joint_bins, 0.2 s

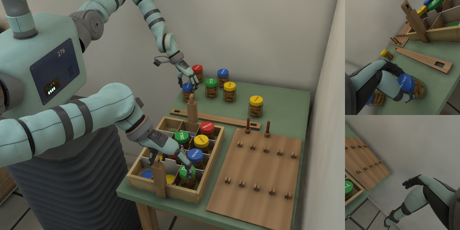R joints 95 67 -86 116 -140 79 -124, 508 -168 1069, -1 0 -100, 100 0 -1, 81, tips 13 -10 103, 18 89 104, 3 90 105. L joints 16 105 -55 124 32 -18 70, 340 410 894, 0 0 -100, -97 24 0, 46, tips 13 -9 105, 18 -67 105, 4 -68 106. Torso joints 297. Base. Camera 746 -618 1624, -34 71 -62, 93 36 -9

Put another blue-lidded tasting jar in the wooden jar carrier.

128 128 128 128 128 128 128 255 128 128 128 128 128 128 128 128 128 128 128 128 128 128 128 128 92 128 127 128 128 129 128 128 130 128 128 128 128 128
